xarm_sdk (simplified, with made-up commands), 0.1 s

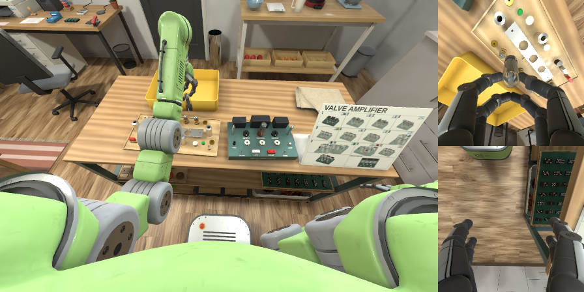R 217 -594 868, 0 0 -100, 100 3 0, 126, tips 18 -74 147, 18 74 147, -18 74 147, -18 -74 147. L 631 180 1021, 13 13 -98, -70 72 0, 22, tips 19 18 146, 18 -20 146, -18 -5 141, -18 5 141. Base. Camera 101 2 1459, 52 2 -86, 4 -100 0
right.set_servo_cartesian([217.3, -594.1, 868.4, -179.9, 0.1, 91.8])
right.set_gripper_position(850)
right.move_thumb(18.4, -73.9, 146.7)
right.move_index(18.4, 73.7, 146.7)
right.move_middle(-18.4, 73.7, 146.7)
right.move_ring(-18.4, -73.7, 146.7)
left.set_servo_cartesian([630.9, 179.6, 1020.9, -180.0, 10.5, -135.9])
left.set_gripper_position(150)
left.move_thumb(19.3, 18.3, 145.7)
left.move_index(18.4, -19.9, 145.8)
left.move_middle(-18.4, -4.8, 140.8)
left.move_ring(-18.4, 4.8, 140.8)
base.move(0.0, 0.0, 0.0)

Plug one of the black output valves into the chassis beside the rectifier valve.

right.set_servo_cartesian([217.3, -594.2, 868.3, -179.9, 0.1, 91.8])
right.move_index(18.4, 73.6, 146.7)
right.move_middle(-18.4, 73.6, 146.7)
right.move_ring(-18.4, -73.6, 146.7)
left.set_servo_cartesian([619.2, 124.8, 1020.2, -180.0, 9.8, -135.4])
left.set_gripper_position(53)
left.move_thumb(19.0, -13.6, 128.7)
left.move_index(17.4, 25.1, 117.8)
left.move_middle(-18.4, 22.9, 122.4)
left.move_ring(-18.4, -22.9, 122.4)
base.move(0.0, -0.1, 0.0)
